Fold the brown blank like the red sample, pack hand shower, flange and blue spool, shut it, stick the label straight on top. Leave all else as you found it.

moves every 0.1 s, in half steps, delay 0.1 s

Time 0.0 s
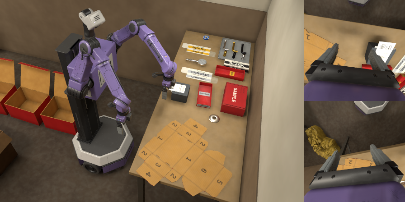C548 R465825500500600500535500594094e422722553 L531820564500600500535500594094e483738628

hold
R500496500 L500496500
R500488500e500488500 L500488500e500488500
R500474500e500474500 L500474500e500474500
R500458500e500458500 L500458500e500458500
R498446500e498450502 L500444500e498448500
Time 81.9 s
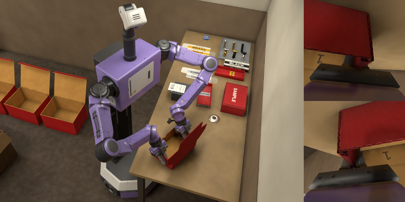C548 R525851456540584463569499573013e454765422 L563854496537586465568500573013e590762567

hold
hold
R502510502500500500507
R502518502
R502522502
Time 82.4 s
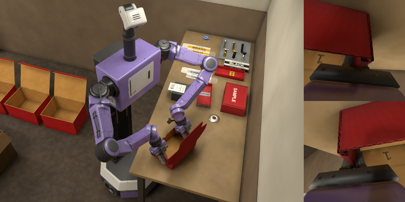C548 R525851456540584463569500573013e454765422 L563854496537586465568500573013e590762567

R502524502
R502526502502502500507
R502526502
R502524502
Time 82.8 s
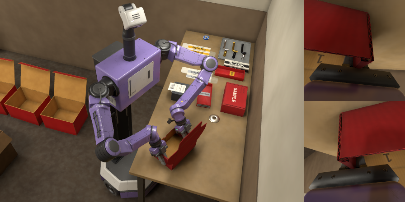C548 R525853456540584462569500573014e455765422 L563854496537586466568500573013e590762567

R502526500
R502528500
R504532500498500498500
hold
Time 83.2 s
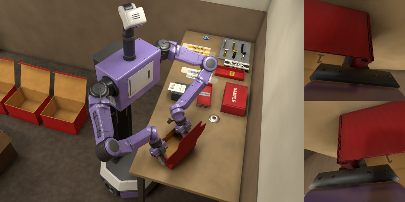C548 R525854456539585464569500573014e455765422 L563854496537586466568500573013e590762567

hold
hold
hold
R504506498496500496526 L508498499493500493527
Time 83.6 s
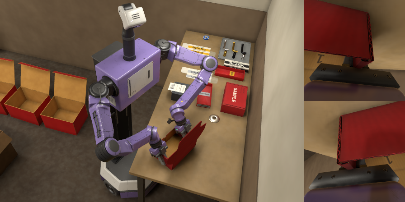C548 R525854456538585465569500573014e455765422 L563854496537586466568500573013e590762567

R504480498 L508478499495502494500
R500444500500500500500e483478492 L506444503500504500500
R494408501505502506500e474452485 L503410510505502506500
R481380506511502513500e466430481 L499388526511500513500
